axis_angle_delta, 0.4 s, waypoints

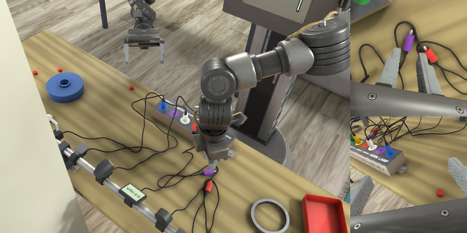R 417 -302 108, 73 62 -29, 64 -77 0, 110. L 615 89 71, -5 4 -100, 62 78 0, 24. Base. Camera 1117 290 826, -57 -36 -74, -58 81 4

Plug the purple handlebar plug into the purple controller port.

right position: 0.0 0.0 0.0; rotation: 0.38 -0.75 0.54 0.1
left position: 0.0 -0.1 -1.4; rotation: 0.68 0.70 -0.22 2.3
base: 0.0 0.0 0.0
